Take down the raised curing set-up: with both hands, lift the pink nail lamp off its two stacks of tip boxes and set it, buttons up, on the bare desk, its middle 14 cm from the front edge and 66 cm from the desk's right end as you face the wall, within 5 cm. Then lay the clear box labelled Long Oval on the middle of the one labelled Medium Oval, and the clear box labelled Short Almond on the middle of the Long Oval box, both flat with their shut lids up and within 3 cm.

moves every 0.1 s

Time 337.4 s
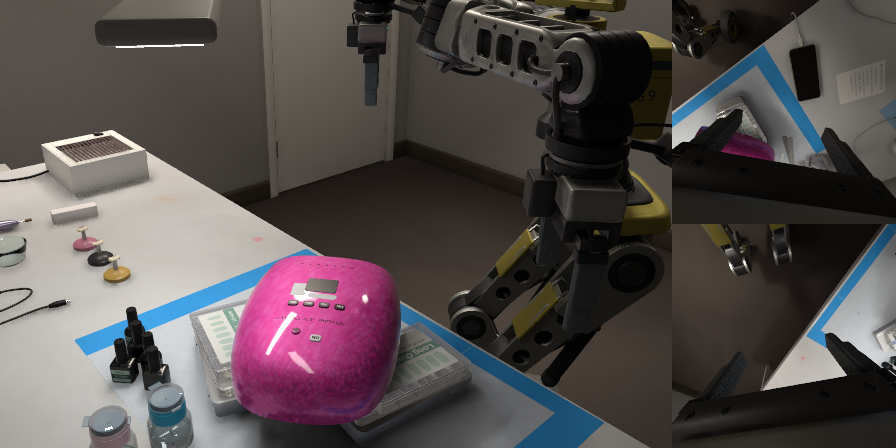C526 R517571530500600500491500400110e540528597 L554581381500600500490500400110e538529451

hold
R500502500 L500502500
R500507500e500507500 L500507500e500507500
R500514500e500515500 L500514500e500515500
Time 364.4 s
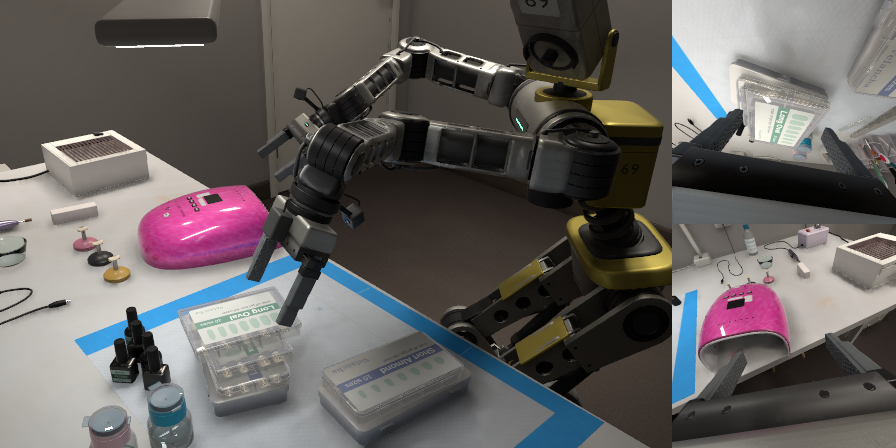C526 R465617561420553472463491592110e549575635 L478613429457588481542500409110e528582504

L533485499500498500500e503496509
L541492496
L546498494500497499500
L549502494500497499500
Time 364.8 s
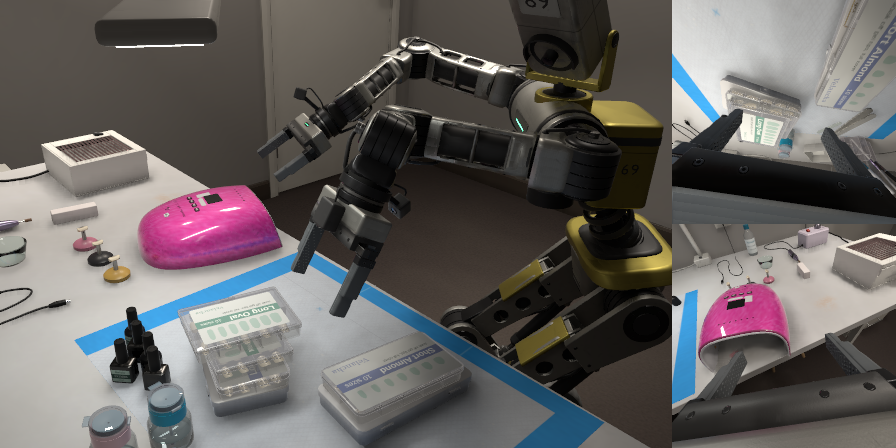C526 R465616561420553472463491592110e549575635 L493610427458588479545500411110e529580507

L550503494500497500500
L550503493500497500500
L550503492500497499500
L549503492500497499500
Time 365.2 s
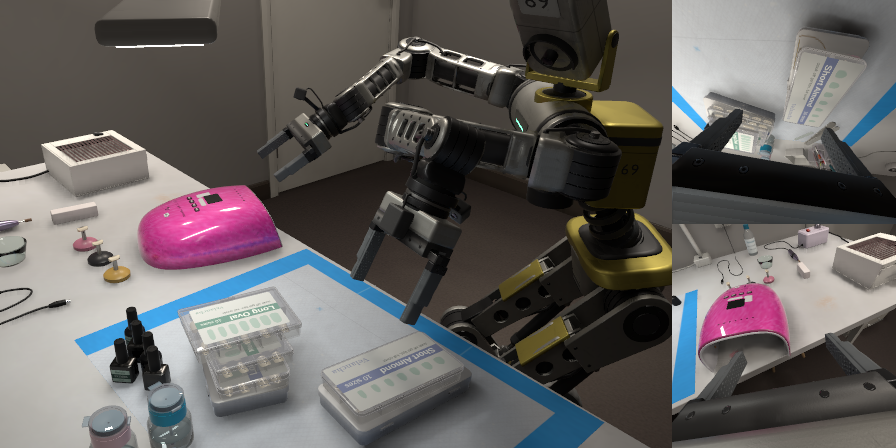C526 R465617561420553472463491592110e549575635 L514611424459588477548500412110e529579506

L545503493500497500500
L539504494500497500500
L527507495
L516508495500499499500
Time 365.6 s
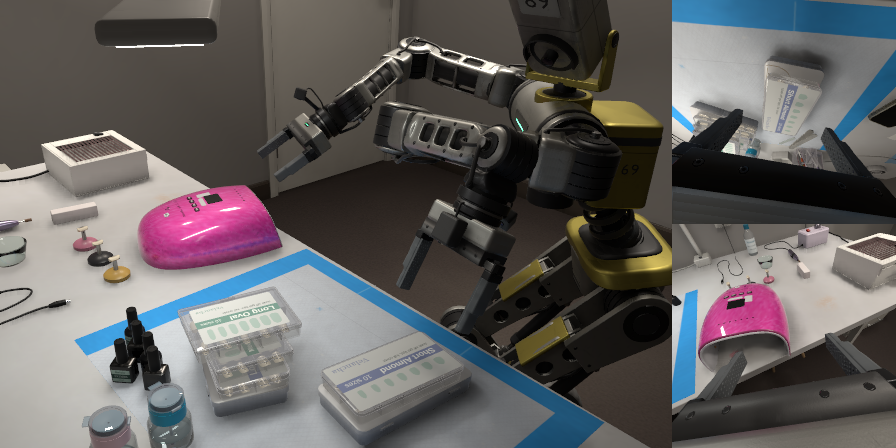C526 R465617561420553472463491592110e549575635 L531613421459588476551500414110e528577501

L506509496
L500508497
L498506498
L498503499
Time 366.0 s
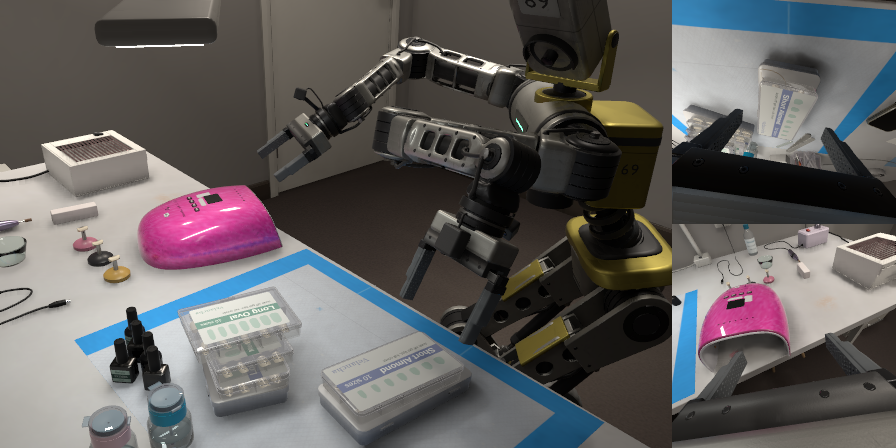C526 R465617561420553472463491592110e549575635 L532616420460588476552500414110e527579500

hold
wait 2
L499501500
L498503499
L497508498
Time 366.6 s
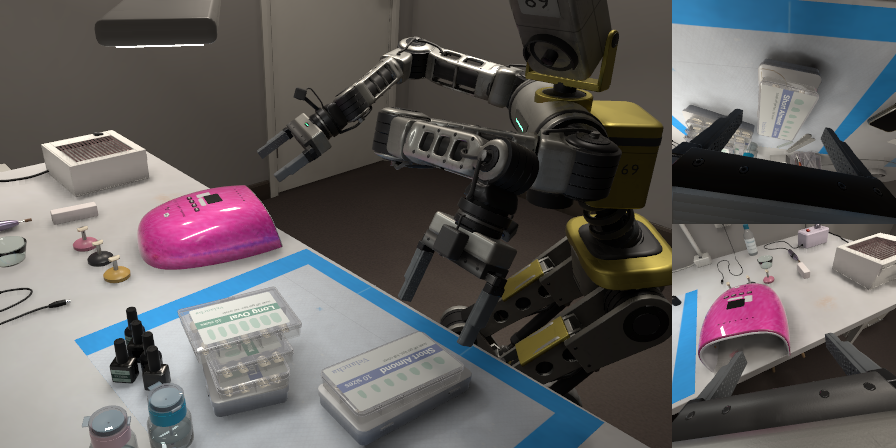C526 R465617561420553472463491592110e549575635 L531617420460588476552500414110e527579500

L496514497
L494520497
L493523497
L492523496
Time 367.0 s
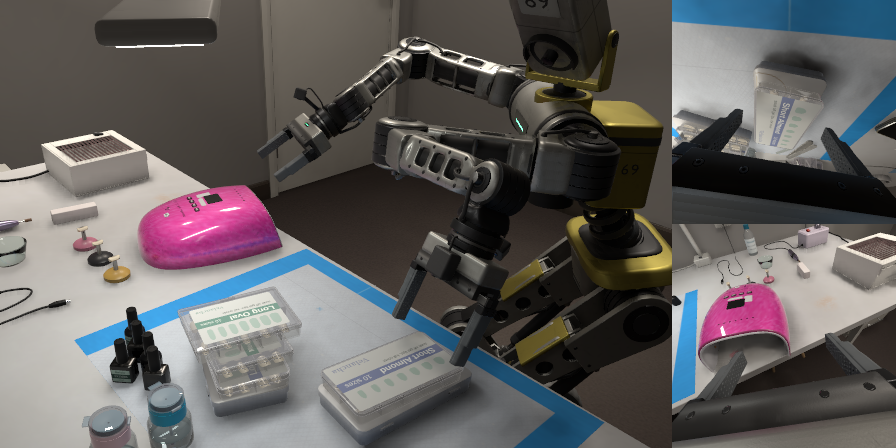C526 R465617561420553472463491592110e549575635 L529625419460588476552500414110e527584500

L490521494
L490517493
L491512494500500500497
L494506496
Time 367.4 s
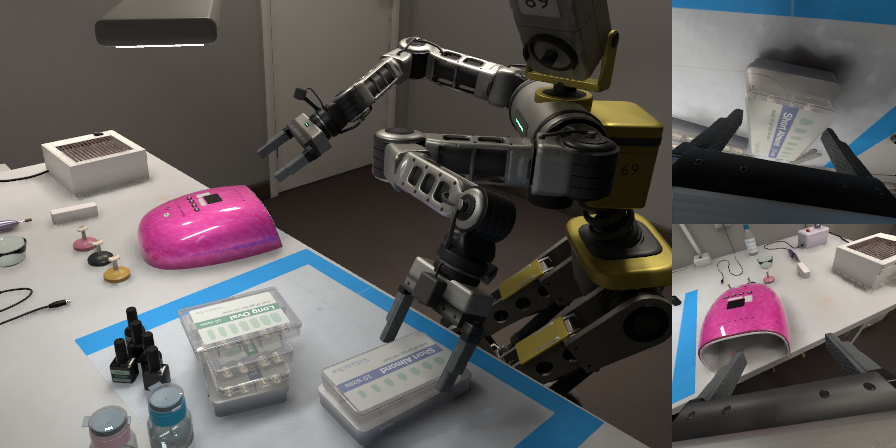C526 R465617561420553472463491592110e549575635 L525632416460589476552500414107e527588499

L496503498500500501497
hold
hold
hold
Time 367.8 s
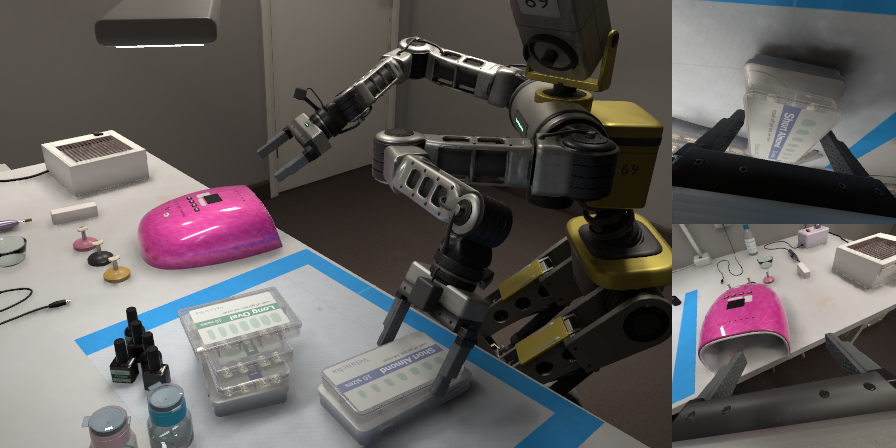C526 R465617561420553472463491592110e549575635 L524633416460588476552500414104e527588498

L500500500500500500497
hold
L500500500500500500497
hold
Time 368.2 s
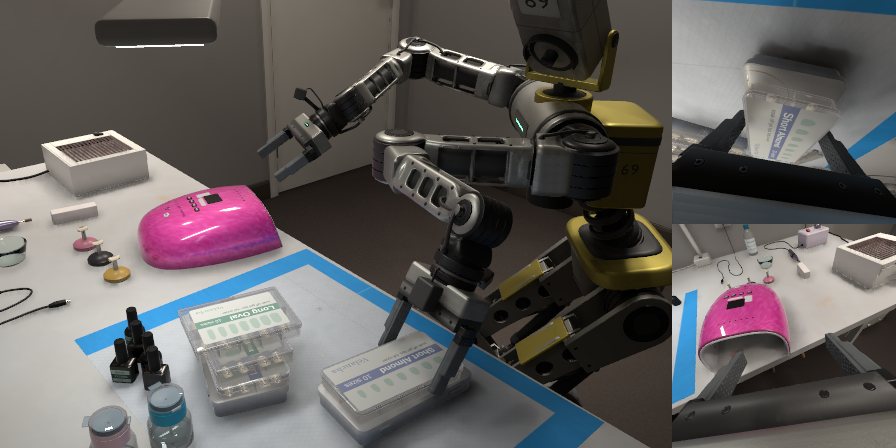C526 R465617561420553472463491592110e549575635 L524633416459588476552500414098e527588498

L500500500500500500497
hold
L500500500500500500497
hold
L500498500
L500496500
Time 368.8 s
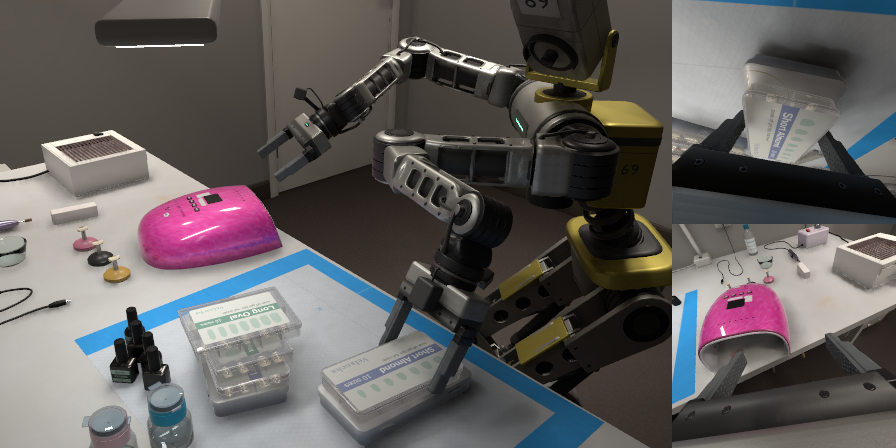C526 R465617561420553472463491592110e549575635 L524633416460588476552500414096e527588498

L500491500
L500485500
L500480500
L500478500
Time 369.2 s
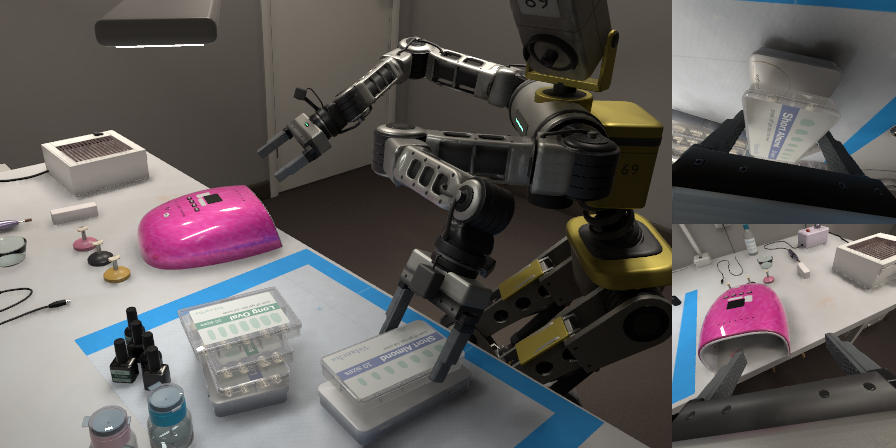C526 R465617561420553472463491592110e549575635 L524627416460588476552500414096e527585498

L500482500
L500489500
L500495500
L500498500
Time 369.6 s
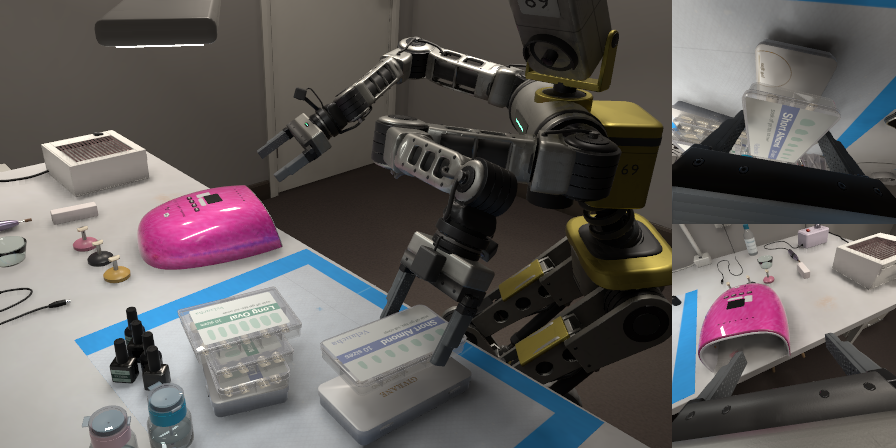C526 R465617561420553472463491592110e549575635 L524622416460588476552500414096e527582498

hold
hold
L499497500
L498494500
L495486501
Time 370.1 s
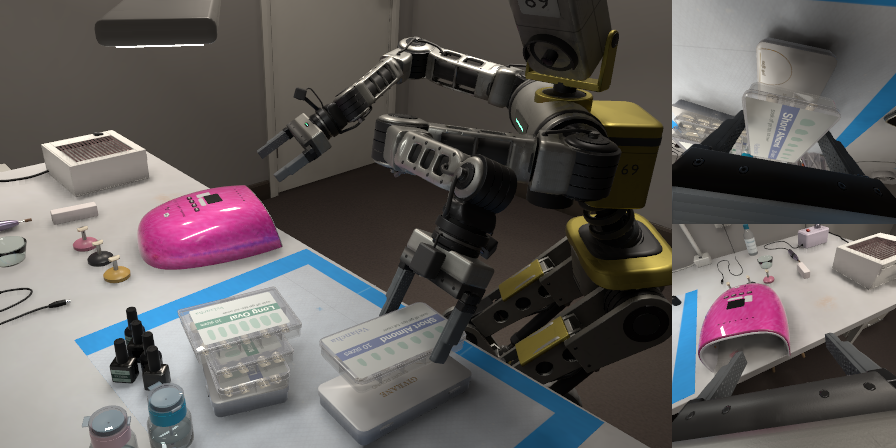C526 R465617561420553472463491592110e549575635 L523620416460588476552500414096e527581498

L491479502
L484475504500501500500
L476477505
L465484508500502500500
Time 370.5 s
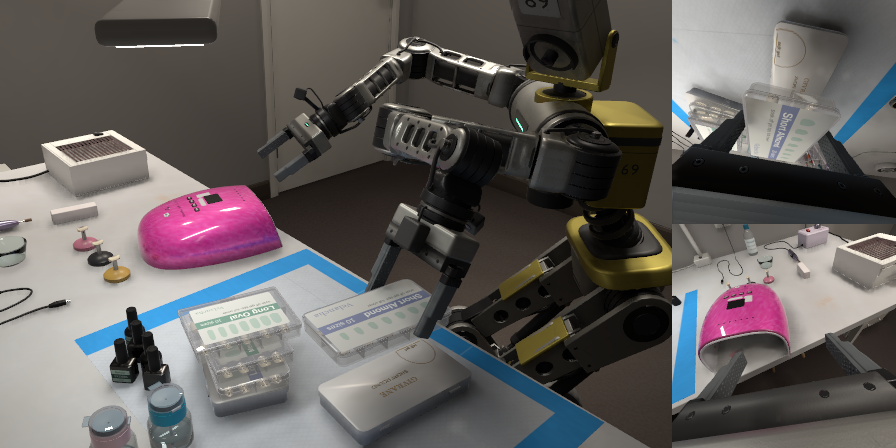C526 R465617561420553472463491592110e549575635 L517611417460588476551500414096e528577500

L457492510500503500500
L452498511500504500500
L450500511500504500500
L449501512500503501500
